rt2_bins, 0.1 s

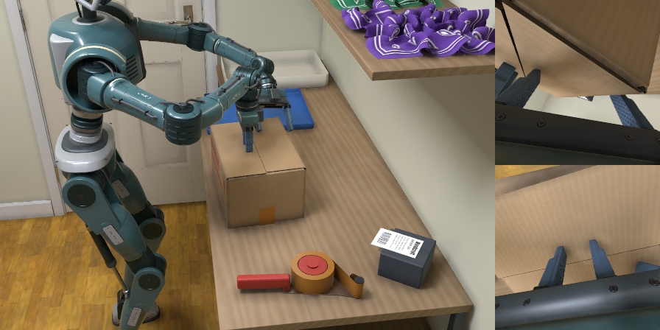R 448 -209 987, 1 0 -100, -4 100 0, 36. L 547 -99 977, 7 -73 -68, 92 31 -23, 105. Base. Camera 260 -1674 1828, 11 84 -53, 99 -14 -1

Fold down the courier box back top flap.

0 128 128 128 128 128 128 172 128 129 136 131 121 128 21 128 128 128
